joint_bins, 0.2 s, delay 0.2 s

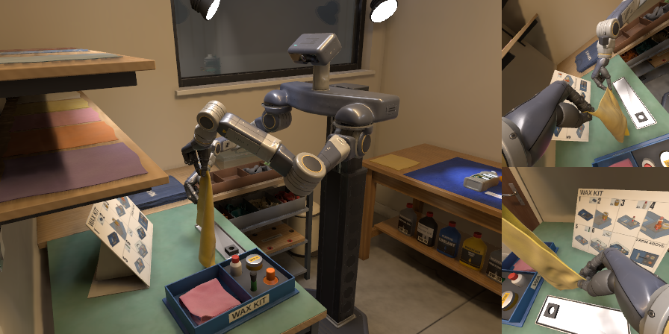R joints 73 61 -92 111 61 -49 59, 489 -147 987, 2 64 -77, 99 -12 -7, 0, tips 16 38 125, 23 50 125, 6 49 126, -10 43 56, -22 42 51. L joints 16 88 -57 66 97 -89 -33, 530 -8 1162, -2 -2 -100, -10 100 -2, 0, tips 13 -39 125, 25 -47 125, 7 -50 125, -10 -43 56, -22 -42 51. Torso joints 616. Base. Camera 955 988 1576, -49 -80 -35, -85 53 -3

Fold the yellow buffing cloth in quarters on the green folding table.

129 137 131 130 132 123 126 0 128 128 128 128 128 128 128 128 128 128 128 128 128 128 128 136 126 123 145 119 139 157 0 128 128 128 128 128 128 128 128 128 128 128 128 128 128 128 127 128 128 128
